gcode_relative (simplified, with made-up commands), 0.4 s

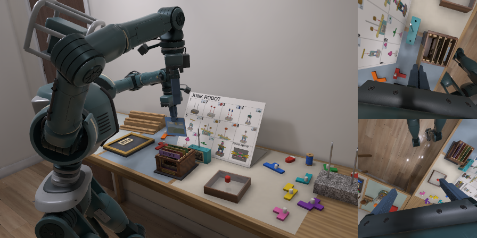R 377 -177 451, 0 0 -100, 0 100 0, 110. L 376 267 210, 8 -5 -100, -59 -80 -1, 2. Base. Camera 354 -1004 682, 3 94 -35, 100 -6 -6

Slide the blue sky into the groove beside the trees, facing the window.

T2 G91 G1 X8.9 Y-48.7 Z-1.2 A-0.5 B-0.1 C0.0 S0.0
